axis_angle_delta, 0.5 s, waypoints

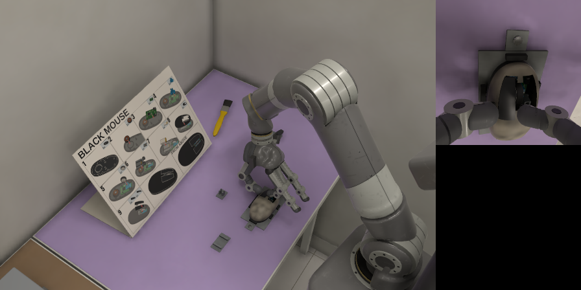R 444 -38 39, -30 19 -93, -94 -22 26, 18, tips 0 -22 158, 30 113 166, 0 19 160, -30 116 165. Base. Camera -78 694 1220, 47 -48 -74, -72 -70 0

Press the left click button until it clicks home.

position: -1.8 -0.2 1.2; gripper: 1.7; thumb: 0.0 0.0 0.0; index: 0.0 1.0 -0.9; middle: 0.0 -0.1 0.0; ring: 0.0 0.9 -0.8
base: 0.0 0.0 0.0
